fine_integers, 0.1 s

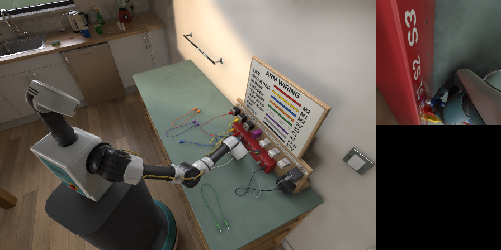R 635 -505 39, 95 29 -10, -10 -2 -99, 0, tips 11 37 123, 16 57 126, 7 45 63, -10 43 55, -22 42 51. Base. Camera -207 -639 1039, 60 35 -72, 45 -89 -6
63548,-50524,3912,-14097,10641,-9396,0,1105,3675,12262,1581,5744,12564,683,4470,6287,-976,4295,5548,-2194,4170,5081,0,0,0

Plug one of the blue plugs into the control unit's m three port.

64298,-50762,4433,-14055,10585,-9551,0,1847,6237,11084,2217,2794,11009,660,4516,6212,-1020,4323,5542,-2131,4095,5167,13,-24,4
